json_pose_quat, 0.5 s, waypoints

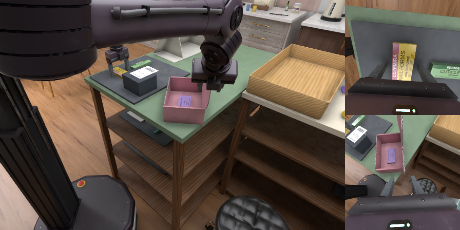R 565 -75 218, 9 57 -82, 99 -15 1, 45. L 209 427 27, 0 0 -100, 71 70 0, 85. Base. Camera 417 -625 544, 6 79 -61, 100 -6 1
{"right": {"position": [0.565, -0.075, 0.218], "rotation": [0.193, -0.722, -0.622, -0.232], "gripper": 0.045}, "left": {"position": [0.209, 0.427, 0.027], "rotation": [0.001, 0.386, 0.922, 0.000], "gripper": 0.085}, "base": [0.000, 0.000, 0.000]}

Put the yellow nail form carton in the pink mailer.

{"right": {"position": [0.565, -0.074, 0.218]}, "left": {"gripper": 0.050}}
